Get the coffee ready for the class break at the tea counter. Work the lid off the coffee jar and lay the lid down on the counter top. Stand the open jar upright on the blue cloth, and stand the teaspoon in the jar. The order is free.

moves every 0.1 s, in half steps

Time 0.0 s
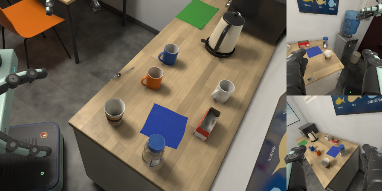C554 R453615319588537531518535408152t500408677i515590678m485590678e313575336 L447636446543533416415483450152t500592677i515409678m485409678e341573485

hold
R507510500t500504500i500497500m500497500 L505500493506502495500
R516526501498498499500t500507500i500493500m500493500 L512502482516506484500
R528546502495494497500t500510500i500490500m500490500 L523502467525510474500
R537560499493492495500t500510500i500490500m500490500 L529504457534514465500
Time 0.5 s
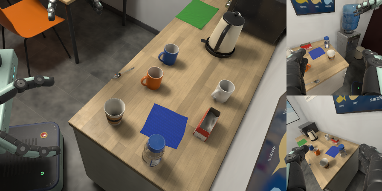C554 R457622320587537533521532408141t500417677i515581679m485581679e316574331 L450637442543538418411501454152t500592677i515409678m485409678e341573485

R545572502493492495500t500509500i500490500m500490500 L535504449541518458500
R549582502493492495500t500507499i500490499m500490499 L539504444546520454500
R551588504492492494500t500506499i500490499m500490499 L541504441546524454500
R550586501492492494500t500506500i500491500m500491500 L540504442547526457500
R552584502492492494500t500507500i500496500m500496500 L540506445547526457500
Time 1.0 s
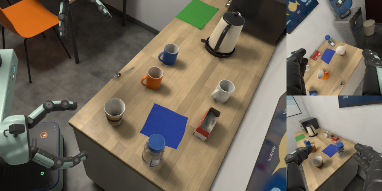C554 R470643321586535538530525408115t500429677i515566678m485566678e334571310 L461639428544553427415550485152t500592677i515409678m485409678e346572483

R552586502493492493500i500499500m500499500 L540506445548528458500
R554588503493492493500t500504501i500493500m500493500 L540504442550532459500
R554588503493492493500t500498500i500498500m500498500 L542504439549534461500
R554586503493492493500t500501500 L541506441549534464500
R552586502492492494500t500503500i500498500m500498500 L540506442548536465500
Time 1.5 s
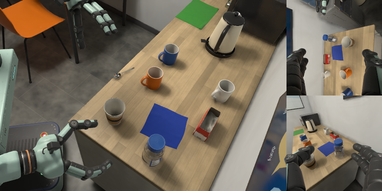C554 R484666322585532542539517409108t500432677i515563678m485563678e368572300 L471641413545567441441572536152t500592677i515409678m485409678e356572478

R552586502492492494500t500503500i500501500m500501500 L540504442547538467500
R554586503493492493500 L541506441548540470500
R555590504491492492500e619560465 L542506439549544471500
R557592505491492492500e609570461 L543506437552548470500
R558590508493492493500 L544506436554550471500
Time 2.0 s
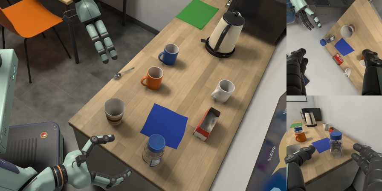C554 R499689323583530547547508412106t500435677i515563678m485563678e400586292 L483643397543579456484555582152t500592677i515409678m485409678e371574467

R556586514493492493500 L545508434554552474500
R554578517495494494500 L547508435552554477500
R549568517496496495500 L546508437550554481500
R542554517496496495500 L541506441546550486500
R535544519 L536506447541544487500
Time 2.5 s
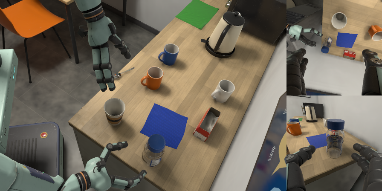C554 R512707327582528550552501415106t500435677i515563678m485563678e422604289 L494645381540588474534512593152t500592677i515409678m485409678e390581449

R527534517497498498500 L531504456534538489500
R520524514 L525504464529532493500
R511512505 L519502472522526496500
R503504502 L515502479517520497500
L508500488
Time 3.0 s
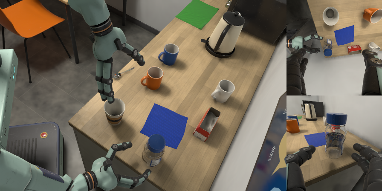C554 R516712330582527551553500415106t500435677i515563678m485563678e427610290 L500646374538591483557491582152t500592677i515409678m485409678e399589435

hold
hold
R503500502
R516502511t500504500i500496500m500496500
R532506520t500505500i500495500m500495500
R544508528
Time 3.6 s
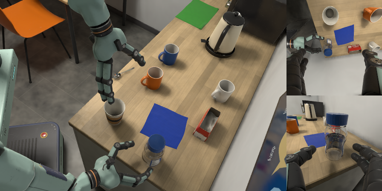C554 R519712332582527551553500415100t500437677i515560678m485560678e429611292 L500646373539591483557491582152t500592677i515409678m485409678e399590434

R548508528t500503500i500495500m500495500
R547506527i500495500m500495500
R542506524t500502500i500495500m500495500
R532504520498500499500t500503500i500495500m500495500
R523504516t500504500i500495500m500495500
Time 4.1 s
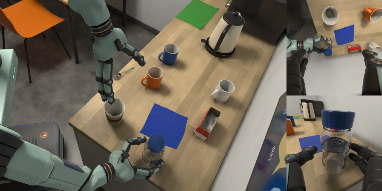C554 R530714339582527551553500415090t500441677i515554678m485554678e435615297 L500646374539591483557491582152t500592677i515409678m485409678e399590434

R512502508i500495500m500495500
Rt500503500i500495500m500495500
Rt500504500i500495500m500495500
Rt500504500i500495500m500495500
Rt500505500i500501500m500499500
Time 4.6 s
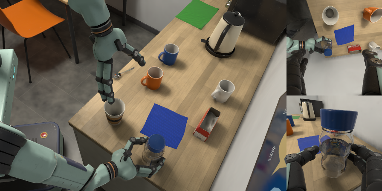C554 R532715339582527551553500415079t500447677i515548678m485547678e436616297 L500646373539591483557491582152t500592677i515409678m485409678e399590434

Rt500505500i500501500m500501500
Rt500505500m500501500
Rt500505500
Rt500505500
Rt500505500
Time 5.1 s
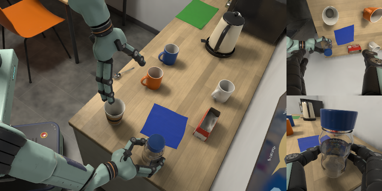C554 R532715340582527551553500415072t500454677i515549678m485548678e436616298 L500646374539591483557491582152t500592677i515409678m485409678e399590434

Rt500505500
Rt500501500i500499500m500499500
Rt500502499i500497500m500497500
Rt500502499
Rt500503500m500496500
Rt500512498i500491499m500491499 Lt500499500i500501500m500501500
Rt500523495i500483497m500482497 L500504500501502498500t500496500i500504500m500504500
Rt500531491i500476495m500476495 L503508499503506499500t500493500i500508500m500508500
L504510498503508499500t500490500i500509500m500510500
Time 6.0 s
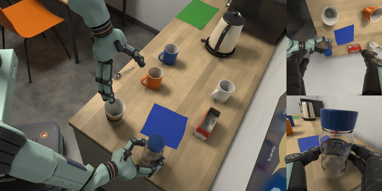C554 R532715340582527551553499415066t500458676i515547678m485546678e436616298 L500647373539591483558490581151t500588677i515414678m485414678e399590434

Rt500531491i500475496m500475495 L507512497503508499500t500490500i500510500m500510500
L506514499504508498500t500491500i500510500m500510500
L507514497504510498500t500493500i500511500m500510500
L507516497504510498500t500494500i500511500m500510500
L508518496504512498500t500494500i500511500m500511500
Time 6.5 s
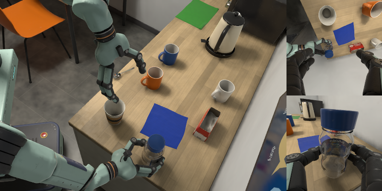C554 R532715340582527551553499415066t500458676i515546678m485546678e436616298 L502650373538591483565487575120t500574677i515431678m485430678e401592434

R499490502 L508520496505512496500t500493500i500511500m500511500
R498480503500498500500e489486495 L508520496505512496500t500493500i500510500m500511500
R495462511498494496500e483478493 L508520496505512496500t500492500i500504500m500504500
R490446518496488492500 L507518497504512498500t500492500i500504500m500504500
R486446531493480485500 L507518497504512498500t500492500
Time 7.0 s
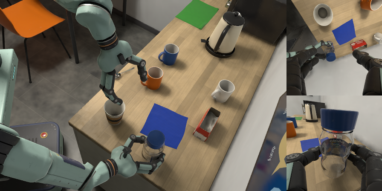C554 R531708342580526554556497417066t500458676i515546678m485546678e433612297 L504656371539591483572482567098t500563677i515442678m485442678e404594433

R483458542488472479500 L508516498504510498500t500499500i500505500m500505500
R480472550485468475500 L507516497504510498500t500503500i500500499m500500499
R480478550483466476500 L507516497504510498500t500500499i500500499m500500499
R479482548483466479500 L504512498504508498500t500498500i500501500m500501500
R482482544484470481500 L504510498504508498500t500487499i500509500m500509500
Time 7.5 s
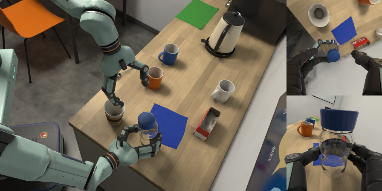C554 R525700354567520571574474438066t500458676i515546678m485546678e432611297 L506660371539591483577478559093t500560677i515445678m485445678e406596433

R484488537484474484500 L504510498504508498500t500498500i500500501m500500501
R487488530486478485500 L504512498503506499500t500499500i500497500m500497500
R489490526488484489500 L503510499501506498500t500503500m500495500
R491490520491488492500 L503508499501504498500
R494492513496492495500 L500504500501502498500
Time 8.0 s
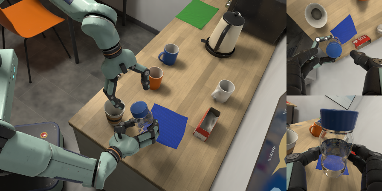C554 R522698362556522580579459455066t500458676i515546678m485546678e432610298 L507662371539591483580476554089t500556677i515445678m485445678e407597433

L500502500
hold
hold
hold
hold
L509520494t500497500i500503500m500503500
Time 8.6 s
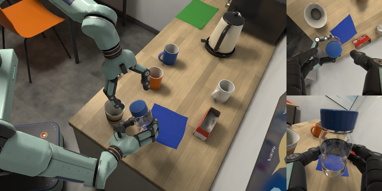C554 R521698363555522580580458456066t500458676i515546678m485546678e432610298 L507663370539590483580475554089t500557677i515444678m485445678e407597433

L518540488t500495500i500505500m500505500
L523550487t500495500i500505500m500505500
L522546489500502500500t500495500i500505500m500505500
L518540491t500495500i500505500m500505500
L515530493500500500500t500495498i500505499m500505498
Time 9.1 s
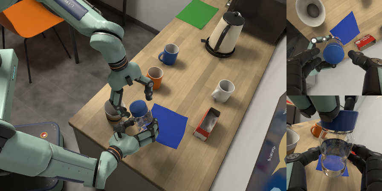C554 R521698363555522580580458456066t500458676i515546678m485546678e432610298 L513674368538591483581476553076t500550677i515451678m485451678e412604429

L508516496t500495496i500505497m500505496
Lt500495493i500505494m500505493
Lt500496493i500505493m500505493
Lt500496492i500504492m500504492
L500500500t500496493i500504492m500504492
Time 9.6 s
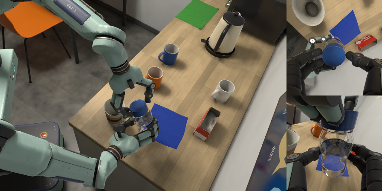C554 R521698363555521580580458456066t500458676i515546678m485546678e432610298 L514676367538591483581476554060t500542668i515459670m485460669e413606428

Lt500497499i500500501m500500501
Lt500492503i500506502m500506502
Lt500483500i500513500m500513500
Lt500476495i500520496m500520495
hold
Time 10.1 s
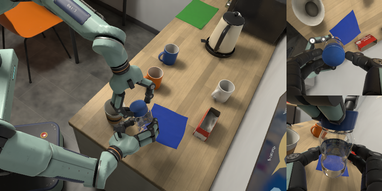C554 R521698363555522580580458457066t500458676i515546678m485546678e432610298 L514676367538591483581476554056t500539669i515461670m485461669e413606428

Lt500476490i500519493m500519493
Lt500476489
hold
L498500499499496502500
L499500502495486504500
L499498502489476505500
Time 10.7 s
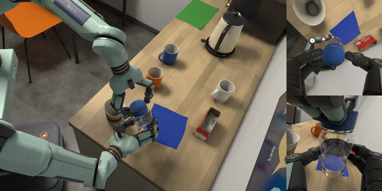C554 R521698363555522581580458457066t500458676i515546678m485546678e432610298 L514676367538591484579477557055t500539668i515461669m485462668e413606428

L500498500484468506500
L498498499480456508500
L497498501475442512500
L497498501471430514500
L497496501468422514500
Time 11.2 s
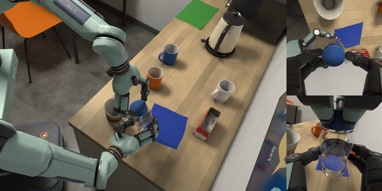C554 R521698363554522581580458458066t500458676i515547678m485546678e432610298 L514676367538591483549496587055t500539668i515461669m485462668e412605427

L498496499465416515500
L500496500463414516500
R500500500500502500500 L499496502463416516500
L499496502463416516500
L497496501464416517500
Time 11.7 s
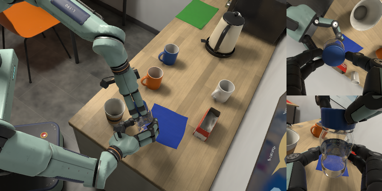C554 R521698362556522580579458456065t500458676i515547678m485546678e432610298 L514676367539591483474528592055t500539668i515461669m485462668e410603423

L498496499465416515500
L498496499465416515500
L498496499464416514500
L499494502463414516500
L499494502463414516500
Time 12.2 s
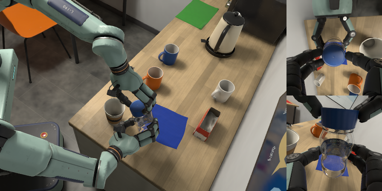C554 R521697362556522580580458456065t500459676i515547678m485546678e432610298 L513676367539591484416542536055t500539668i515461669m485462668e408602419

L499494502463414516500e485496475
L498494499463412516500
L498494499463412516500
R500500500 L499494502464412514500
L501494503464412514500
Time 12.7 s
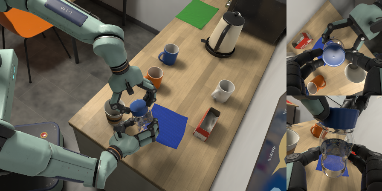C554 R522697363555522580580458456065t500458676i515547678m485546678e432610298 L513676367538591483416527452055t500539668i515461669m485462668e405602413

L499494502464412514500
L499494502463412516500
L499494502463412516500
L499494502463410516500
L499494502464410517500
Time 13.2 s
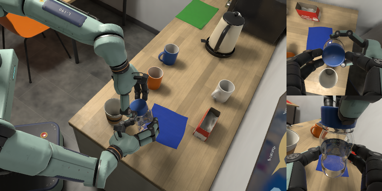C554 R522697363555522580580458456065t500458676i515547678m485546678e432610298 L513675367538591483477492403055t500539668i515461669m485462668e403603407

L497494501464408517500
L499496502463408516500
L496496502463408516500
L496494502461408517500
L497494501464414517500
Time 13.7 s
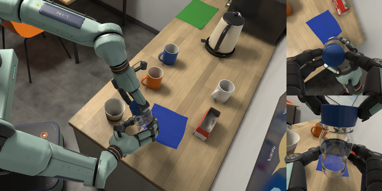C554 R521698363555522580580458457066t500458676i515547678m485546678e432610298 L513675367538591483550464421055t500539668i515461669m485462668e400605401

L497500501470424516500
L499502502478444511500
L500500500489470505500
hold
L499502502500500500500
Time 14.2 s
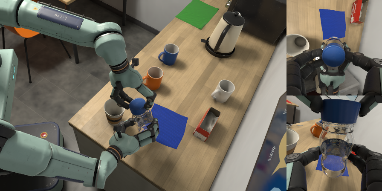C554 R522698363556522580579458456066t500458676i515547678m485546678e432610298 L513674367538591484583458463055t500539668i515461669m485462668e400607398

L499502502
L499498502
L493484503
L485468507
L475452519502504501500t500476490i500518495m500517495
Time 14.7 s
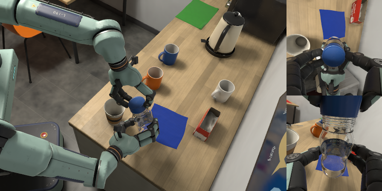C554 R522698363556522580579458456066t500458676i515547678m485546678e432610298 L512671368538591484583458463055t500539668i515461669m485462668e398604398

L469446534507508505500
L467464562512520511500
L470492589519532518500
R513502509501500506500 L475522604522536520500
R530508520504498512500 L478546602521536522500
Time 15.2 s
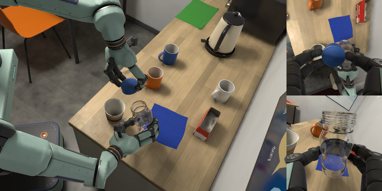C554 R522698363555522580580459456066t500458676i515547678m485546678e433610299 L504666385526596489577472442055t500539667i515461669m485462668e398598408

R549512531509498518500 L484568591517532521500
R563518539512500525500 L489586582514528519500
R573522545512500528500 L493596570511524515500
R578522549513500531500 L494598561508522513500
R573524543512502528500 L495602550508520510500
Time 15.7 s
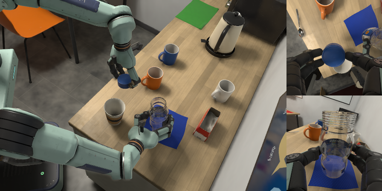C554 R539703374548526584588483455065t500458676i515547678m485546678e444622309 L500688405510599495562490423055t500539667i515461669m485462668e406603415

R562530538510502524500 L497608544508516510500
R541536526508502517500 L497606532506514509500
R524540514505502511500 L499598523503512507500
R509534504503502507500 L498586513502508504500
R503524499 L498576506502506504500
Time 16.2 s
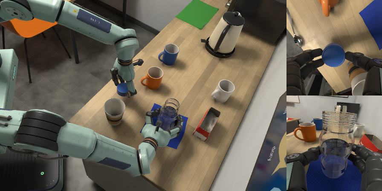C554 R548713380544528585589499454065t500458676i515547678m485546678e451635316 L500714414502600499553498415055t500539667i515461669m485462668e415613417

R501512498 L499564502
R500504500 L499552502502504501500
L500538500
L500528500500502500500
L500514500
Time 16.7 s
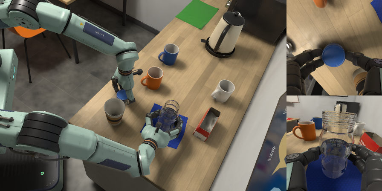C554 R549715380545528585589499454065t500458676i515547678m485546678e451636316 L500727414500600500550500414055t500539667i515461668m485462668e419620416

hold
Rt500529492i500475494
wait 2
R500500500t500518496i500485498m500485498 Lt500485495i500511498m500511498
Rt500503500i500497500m500497500 Lt500498499i500502500m500502500
Rt500499500i500500501m500501500 L499502502t500500501i500500501m500500501
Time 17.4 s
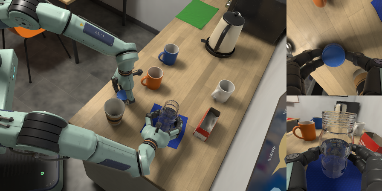C554 R549715380545528585589499454068t500457676i515547678m485547678e451636316 L500727414500600500550500413057t500540667i515460668m485461668e419620416

Ri500501500 L499500502t500500502i500500502m500499502
Rt500500499m500501500 L500490500t500500503i500499503m500499503
Ri500501500m500501500 L500478500t500500503i500499503m500499503
Rt500497500i500504500m500504500 L500464500t500502506i500500506m500499506
Rt500489500i500508500m500508500 L499458502t500506508i500498507m500498507
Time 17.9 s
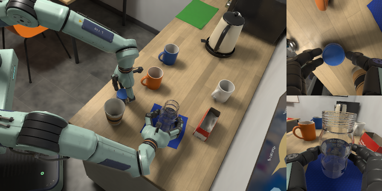C554 R549715380545528585589499454074t500454676i515551678m485550678e451636316 L500722414500600500550500414063t500543674i515458674m485458674e418618416

Rt500485500i500510500m500510500 L500460500t500506505i500494506m500494506
Rt500486500i500511500m500511500 L500468500i500495503
L500482500t500502499i500497500
Ri500503500m500503500
L500500500m500500499
Ri500498500m500499500
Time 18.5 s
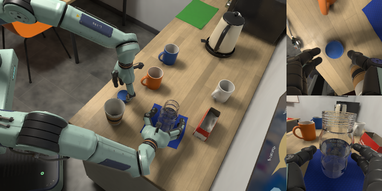C554 R549715380545528585589499454101t500438676i515562678m485561678e451636316 L500717414500600500550500414074t500549676i515452678m485453678e416615417

hold
R495498494i500499500 L499492504t500496497i500504497m500503496
R488496479 L501480516500498500500t500493491i500507491m500507490
R478492458499500502500 L502468528502496501500t500490486i500509487m500509486
R471490444 L504462539502496501500t500490486i500509486m500510487
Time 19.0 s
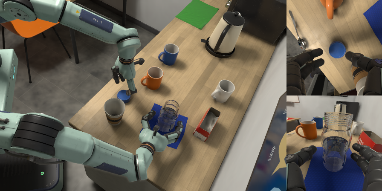C554 R545714374545529585589499453100t500438676i515561678m485561678e450634313 L500712418499600500552501414055t500540666i515462667m485463666e416614418

R465482435495500504500 L509462554502494501500t500490491i500509491m500509492
R461468430491500506500 L511470573502492501500t500494495i500510495m500510496
R465450435488498506500 L511484590503490502500i500510498m500510498
R470438448484498509500 L512496596503490502500t500498499i500506499m500506499
R481436465482498509500 L513508594503490502500t500497500i500505500m500505500
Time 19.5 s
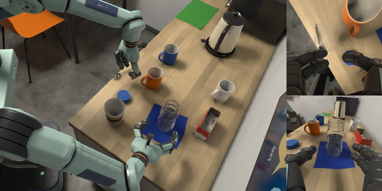C554 R537703358543539581588499453100t500438676i515561678m485561678e442619307 L503707439498600502558503419034t500531658i515474660m485475660e418613428

R487438474482500509500e467434523 L511514590502490501500t500494501i500504500m500504500
R489446480485498507500e474448523 L509520579502492501500m500503500
R493454485488498506500 L508522569502494501500t500496500
R495470489492500504500 L509526557502494501500t500499500i500500501
R498486496 L509526547t500498498i500503499m500503499
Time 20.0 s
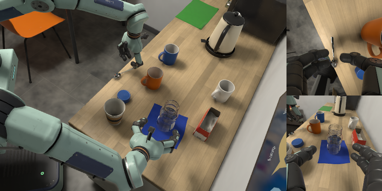C554 R535692353541550576588499453100t500438676i515561678m485561678e435606311 L505713457496600503563505423024t500525659i515478660m485479660e423618438

L506524538503498499500t500499500i500501500m500500501
L502520528503498499500t500499500m500501500
L502514518t500499501m500499500
Lm500499500
hold
